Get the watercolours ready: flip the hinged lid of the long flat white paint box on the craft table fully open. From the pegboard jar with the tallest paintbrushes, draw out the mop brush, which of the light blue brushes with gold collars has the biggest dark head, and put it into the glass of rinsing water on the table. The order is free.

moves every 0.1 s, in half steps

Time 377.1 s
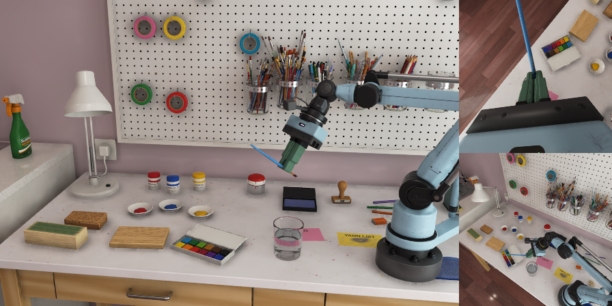C518 R536604530452583473436487576006

R480580470453508526500
R483580476463508524500
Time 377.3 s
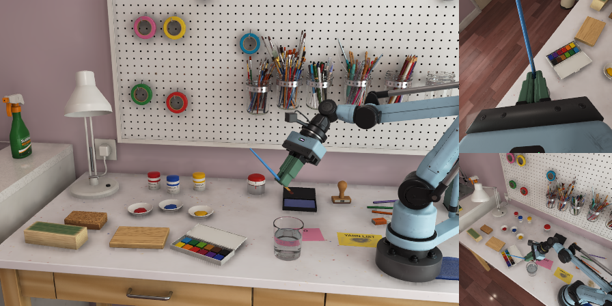C518 R534614527442571460440496580006

R489578486475506514500
R496572494487502507500
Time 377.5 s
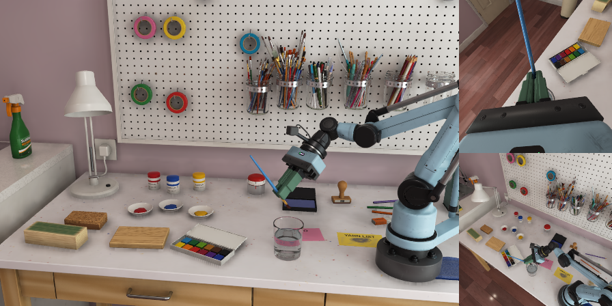C518 R533621525438565456442500581006

R500546500
R502520501500500500500
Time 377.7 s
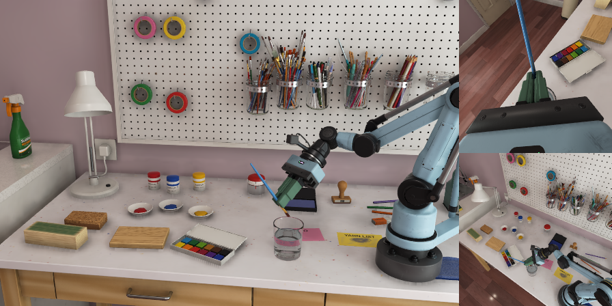C518 R533625525438564455441500581006

hold
hold
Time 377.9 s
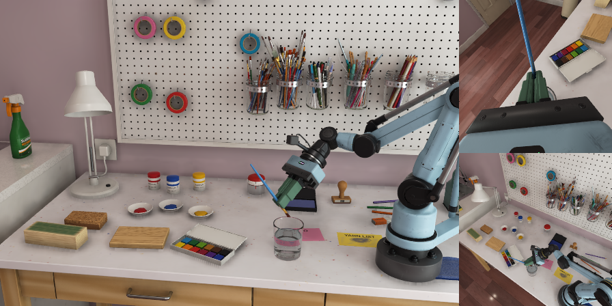C518 R533625525438564455442500581006

hold
R503522504
R508546506
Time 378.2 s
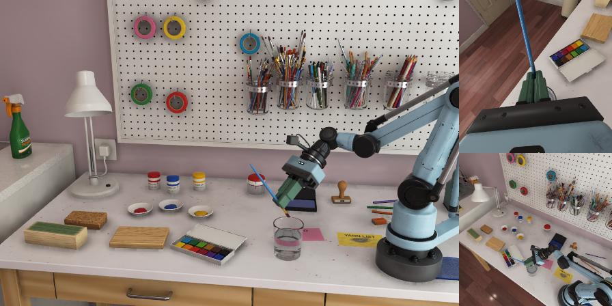C518 R533626525438564455442500581006

R512564511
R515568510
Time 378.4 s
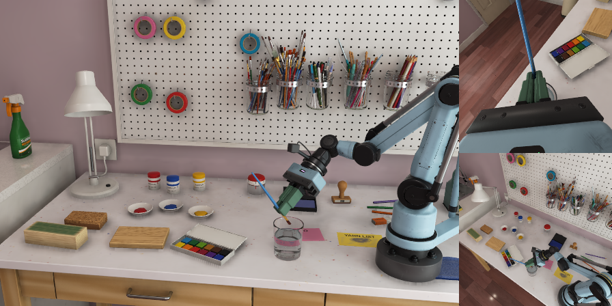C518 R534633526438564455442500581006

R513566509
R512558508
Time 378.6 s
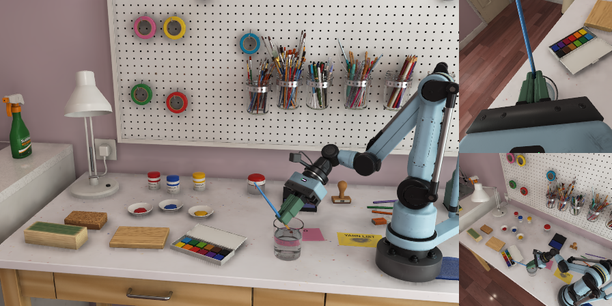C518 R536639527437564455442500581006

R510544507
R507532504
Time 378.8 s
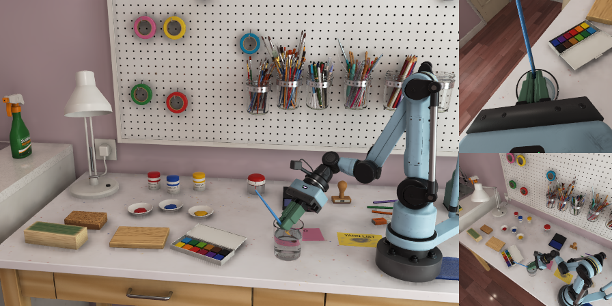C518 R537644528437564455442500581006

R504518502
hold
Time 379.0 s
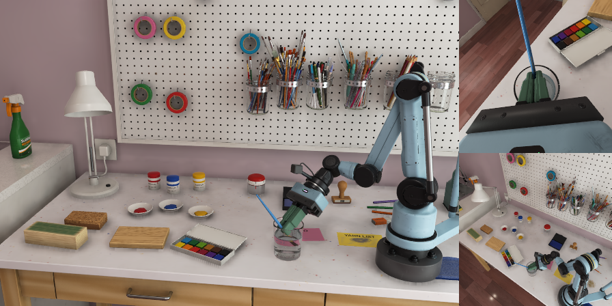C518 R537646528438564455442500581006

hold
hold
R500500500500500500510
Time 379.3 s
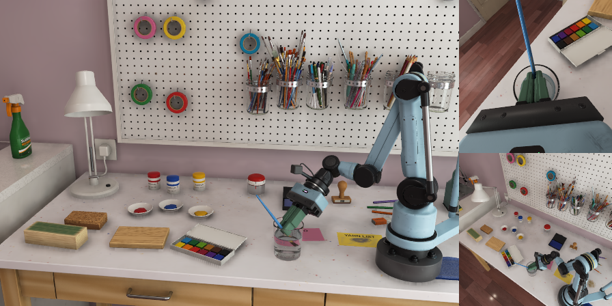C518 R537646528438564455442500581006

R500500500500500500508
hold
hold
